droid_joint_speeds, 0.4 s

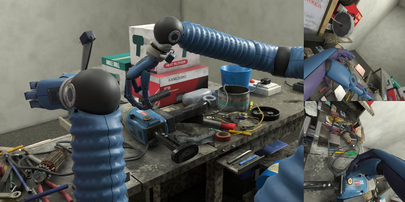R joints 85 18 -70 103 66 -82 29, 676 135 172, -4 -10 -99, 63 77 -10, 14, tips 15 25 144, 23 54 142, 6 56 143, -9 36 58. L joints 22 29 23 143 34 -85 102, 597 398 313, 78 -61 -17, -59 -80 15, 116, tips 15 27 139, 23 -111 142, 6 -111 142, -11 -111 137. Torso joints 275. Camera -88 666 510, 76 -56 -33, -60 -80 -4

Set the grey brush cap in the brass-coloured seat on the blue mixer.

[0.01, 0.04, 0.00, -0.21, 0.16, 0.07, -0.40, 1.00, 0.000, 0.000, 0.000, 0.000, 0.000, 0.000, 0.000, -0.003, -0.001, 0.000, 0.000, 0.000, 0.00, 0.00, 0.00, 0.00, 0.00, 0.00, 0.00, 0.00, 0.000, 0.000, 0.000, 0.000, 0.000, 0.000, 0.000, 0.000, 0.000, 0.000, 0.000, 0.000, 0.000]
